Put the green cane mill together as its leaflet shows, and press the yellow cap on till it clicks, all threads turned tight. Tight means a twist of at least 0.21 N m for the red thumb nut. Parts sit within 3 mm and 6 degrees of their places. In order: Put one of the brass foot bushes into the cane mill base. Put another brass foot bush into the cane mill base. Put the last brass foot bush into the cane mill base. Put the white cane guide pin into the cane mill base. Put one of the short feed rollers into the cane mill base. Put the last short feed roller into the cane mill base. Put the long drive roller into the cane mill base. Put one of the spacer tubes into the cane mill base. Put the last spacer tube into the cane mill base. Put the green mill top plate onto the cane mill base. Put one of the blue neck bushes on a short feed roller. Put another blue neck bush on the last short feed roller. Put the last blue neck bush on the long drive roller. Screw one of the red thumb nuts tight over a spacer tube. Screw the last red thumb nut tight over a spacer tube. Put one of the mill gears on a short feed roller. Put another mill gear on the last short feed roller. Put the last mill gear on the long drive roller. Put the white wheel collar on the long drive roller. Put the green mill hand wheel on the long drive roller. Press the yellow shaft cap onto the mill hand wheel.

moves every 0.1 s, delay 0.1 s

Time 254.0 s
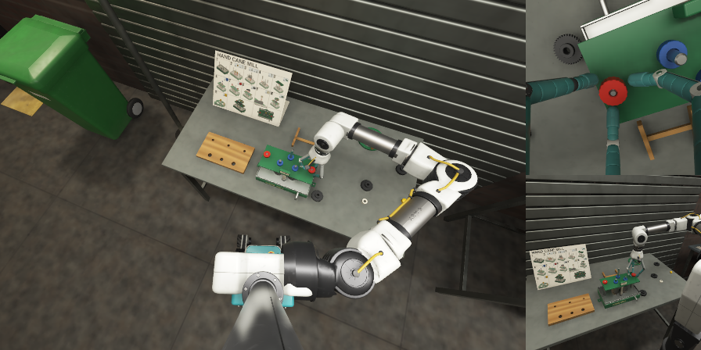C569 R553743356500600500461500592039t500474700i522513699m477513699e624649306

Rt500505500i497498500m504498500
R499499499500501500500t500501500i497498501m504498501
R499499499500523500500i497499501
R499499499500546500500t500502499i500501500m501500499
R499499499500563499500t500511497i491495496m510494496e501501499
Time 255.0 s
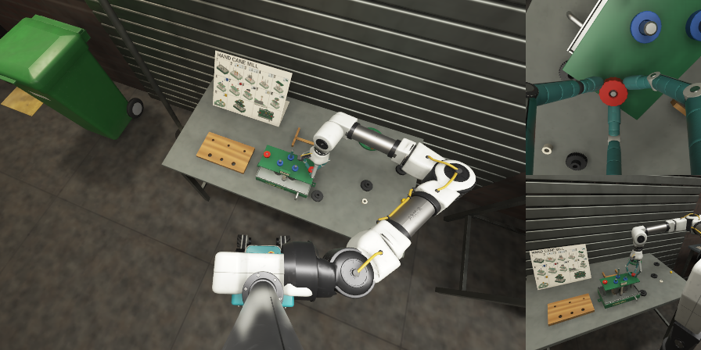C569 R553743356501600500536500593025t500481699i516509699m483511699e624650307

R499498499500574500500
R499498499500574500500
R499498499500574500500e501502498
R499499499500573500500
R499498499500573500500
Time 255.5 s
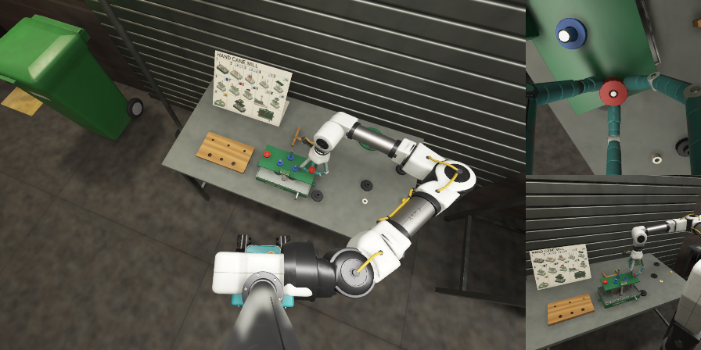C569 R553743356500600500599500516026t500481699i517510699m483511699e624651306

R499498498500574500500e502501497
R499498498500574500500m517486493
R498498498500574499500
R498498498500574500500e501500498
R498499499500574500500
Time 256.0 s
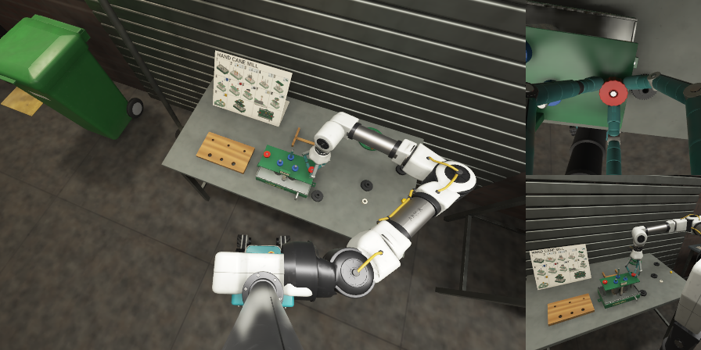C569 R554743356500600500564500423025t500481699i517509699m483510699e624651306

R498498499500574500500t500517494i479488492m520485491
R498498499500574500500t500520494i477487491m522483490
R498498499500574500500t500522492i474485489m525482488
R498498499500574500500e501501498
R498498499500573500500
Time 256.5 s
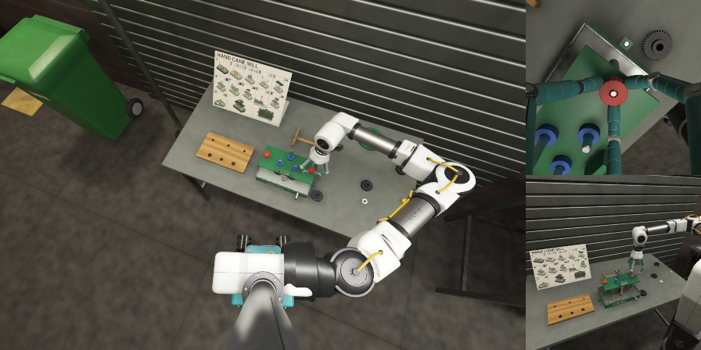C569 R553743356499600500466500406025t500481699i517509699m484510699e624652306

R498498499500573500500t500521493
R498498499500574500500t500519494i477487491m522483491
R498498499500574500500t500521493i474486489m524482489e500501499
R498498499500574500500
R498498499500570500500
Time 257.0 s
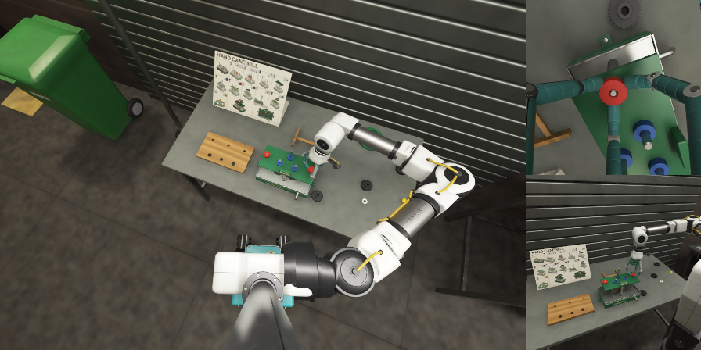C569 R553743356499600500402500482025t500481699i517509699m484510699e624653306

R498498499500551500500t500519494i477487491m522483490
Rt500522492i474486489m524482488
hold
R498498499500503500500t500515496i483490494m517487493
Rt500517495i481488493m520485492
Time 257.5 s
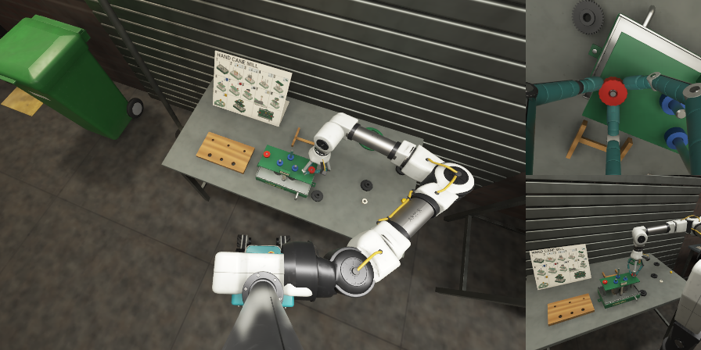C569 R553743356500600500411500545025t500481699i516509699m483509699e624653306

Rt500520493i478487491m523484490
Rt500516495i483490494m517487493
Rt500508498i492495497m509494497
Rt500500501i500500501m500500501
Rt500499500i501500500m499500500
R499499499t500499500i501501500m499501500
R499499499500487499500t500499499i502501499m499501499
R500499499500465499500t500498499m498501499e502496498
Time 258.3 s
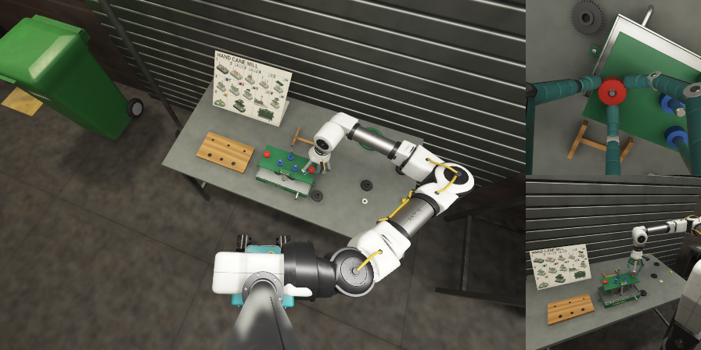C569 R553743356500600500411500546030t500478700i518510699m481510700e624653306

R499499499500444500500t500496500i503502500m497502500
R499499499500432500500t500497500i503502500
R499499499500428500500
R499499499500427500500m499501500
R499499499500426500500i501501500m499501500e500498499
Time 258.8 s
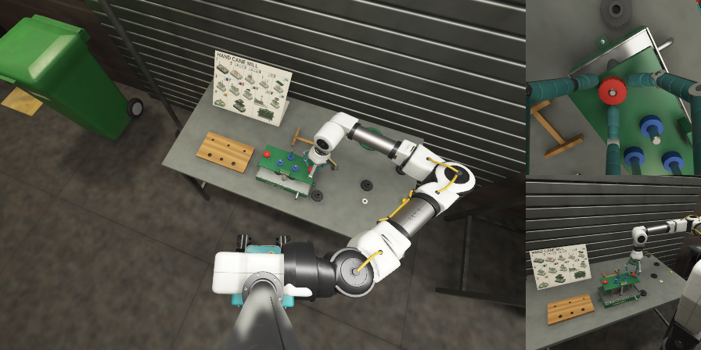C569 R553743356500600500403500477037t500474699i522512699m478512699e624652306

R499499499500426500500
R499499499500426500500t500499500
R499499499500426500500
R499499499501426500500
R499498499501426500500
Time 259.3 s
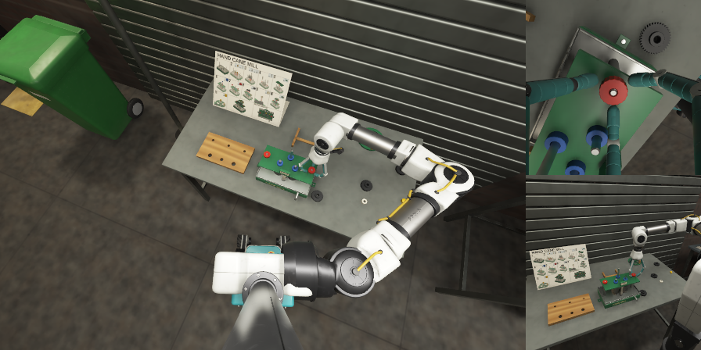C569 R553744356500600500471500404039t500474699i522513699m477513699e624653306

R499498498501426500500
R499498498500426500500e501494499
R499499499500426500500
R499499500500426500500
R499499499500426500500
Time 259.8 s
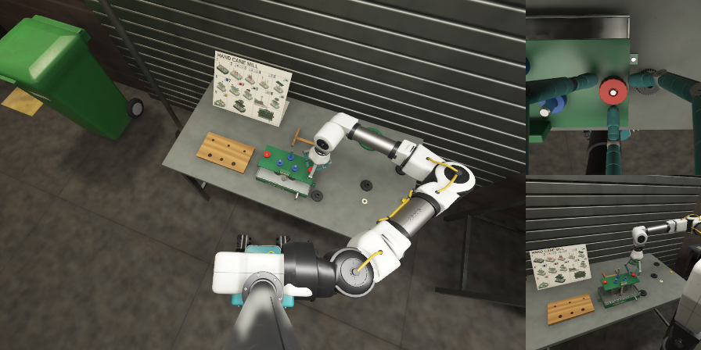C569 R553744356500600500568500427039t500473699i522513699m477513699e624651306

R499499499500426500500e502498498
R499499499500426500500
R498498499500426500500
R499499499500426500500
R499499499500426500500e502498498
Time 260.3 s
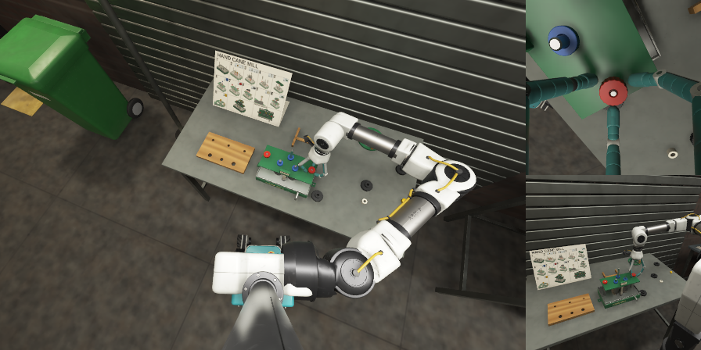C569 R554744356500600500598500522039t500473699i522513699m477513699e624651306

R499499499500426500500
R499499499500426500500
R498499499500426500500
R499499499500426500500e502499498
R499498499500426500500
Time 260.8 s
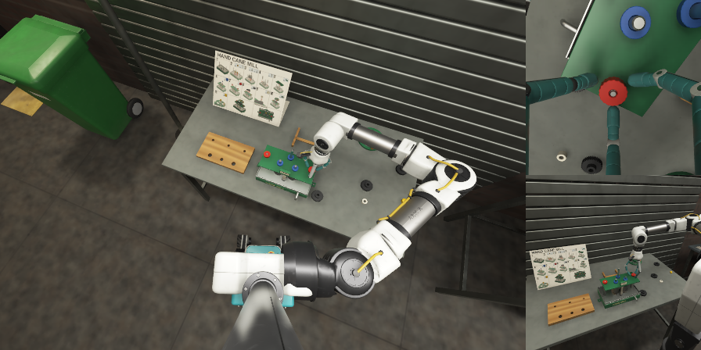C569 R554744356500600500530500595039t500473699i522513699m477513699e624650307

R499498499500426500500
R499498499500439500500t500505500i496498500m504498500
R499499498500461500500t500509500i493496500
Rt500504500i497498500m504498500
Rt500504500i497498500m504498500
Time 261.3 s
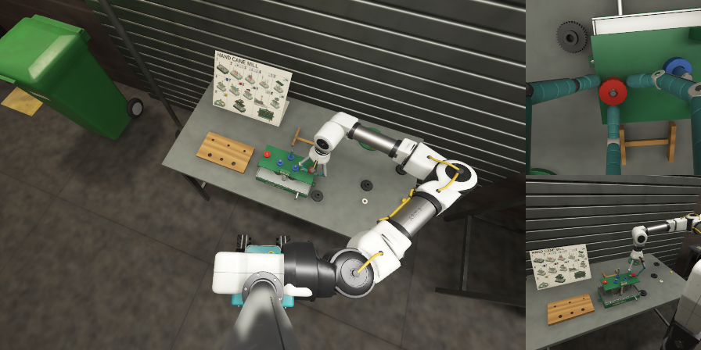C569 R554743356500600500442500582032t500478699i519511699m480512699e624650306

R499499499500511500500t500499500i501500500m504498500e501498499
R499499499500533500500t500504499i495497499m505497498
R499499499500552500500t500511497i486492496m514492495
R498500499500563500500t500519494i477488491m521486491
R499499499500567500500t500515495i481491493m517488493e502500498
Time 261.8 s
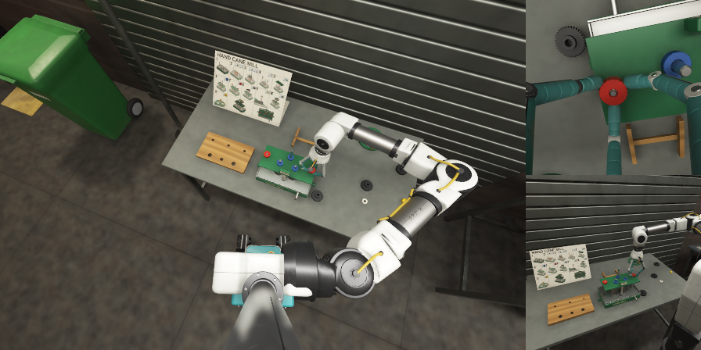C569 R554743356500600500462500593027t500480699i517509699m483511699e624649306

R499499499500569500500m517487493
R499499499500569500500
R499499499500569500500i482490493
R499499499500569500500
R499499499500569500500e500501499
